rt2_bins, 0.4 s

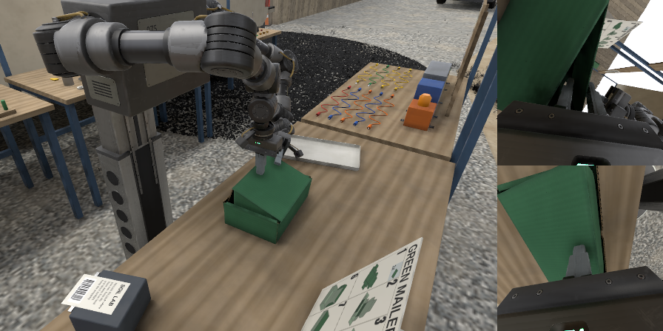R 409 37 939, -1 3 -100, -100 -3 0, 0. L 421 122 912, 34 -93 -12, 33 0 94, 24. Base. Camera 784 -698 1483, -41 73 -54, 86 50 2

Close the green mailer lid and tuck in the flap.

0 128 128 128 128 128 128 255 128 170 135 136 138 131 190 128 128 128
